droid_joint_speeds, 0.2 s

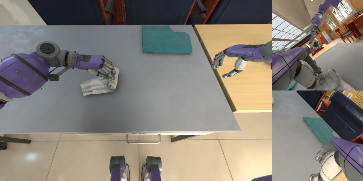R joints 16 111 -7 117 -86 23 -174, 468 -342 852, 0 -1 -100, 91 41 0, 37, tips 15 21 124, 21 72 125, 4 73 125, -12 72 121. L joints 69 52 -46 94 128 -63 -80, 467 110 813, -1 -55 -84, 2 84 -55, 2, tips 15 -35 125, 22 -53 126, 4 -53 127, -13 -47 122. Torso joints 328. Base. Head 0 60. Camera 179 0 1191, 50 0 -87, 0 -100 0

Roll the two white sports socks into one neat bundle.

[-0.03, 0.00, 0.01, -0.01, -0.01, -0.01, 0.01, 0.62, 0.000, 0.000, 0.000, 0.000, 0.000, 0.000, 0.000, 0.000, 0.000, 0.000, 0.000, 0.000, -0.28, 0.07, 0.14, -0.13, 0.47, 0.05, -0.45, 1.00, 0.000, 0.000, 0.000, 0.000, 0.000, 0.000, 0.000, 0.000, 0.000, 0.000, 0.000, 0.000, 0.004, 0.000, 0.000, 0.00, 0.00, 0.00]
